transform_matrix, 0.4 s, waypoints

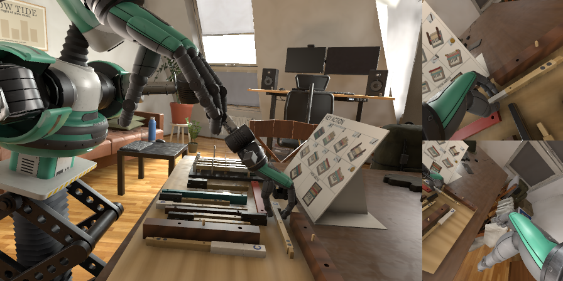R 418 -384 304, 1 0 -100, 100 -1 1, 96, tips 15 -12 123, 21 106 124, 4 106 125, -13 107 122, -28 104 102. L 644 -43 29, 5 0 -100, -100 0 -5, 19, tips 14 -30 125, 24 -64 126, 6 -64 126, -10 -41 66, -21 -40 59. Base. Camera 486 -734 352, -4 98 -20, 100 5 5
right matrix: 0.007 1.000 0.012 0.418 1.000 -0.007 0.004 -0.384 0.004 0.012 -1.000 0.304; gripper: 0.096; thumb: 0.015 -0.012 0.123; index: 0.021 0.106 0.124; middle: 0.004 0.106 0.125; ring: -0.013 0.107 0.122; little: -0.028 0.104 0.102
left matrix: 0.005 -0.999 0.046 0.644 -1.000 -0.005 -0.002 -0.043 0.002 -0.046 -0.999 0.029; gripper: 0.019; thumb: 0.014 -0.030 0.125; index: 0.024 -0.064 0.126; middle: 0.006 -0.064 0.126; ring: -0.010 -0.041 0.066; little: -0.021 -0.040 0.059
base: 0.000 0.000 0.000

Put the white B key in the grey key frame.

left gripper: 0.000; thumb: 0.015 -0.038 0.123; index: 0.024 -0.055 0.125; middle: 0.006 -0.055 0.125; ring: -0.010 -0.040 0.065
